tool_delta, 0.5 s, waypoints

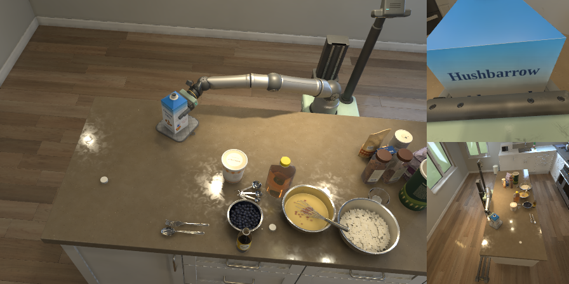R -160 1418 1311, -69 26 -68, -70 0 71, 92. Base. Camera 2459, 2 79 62, 100 -3 0

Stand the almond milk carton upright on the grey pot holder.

R491500502500500500494 B500500500
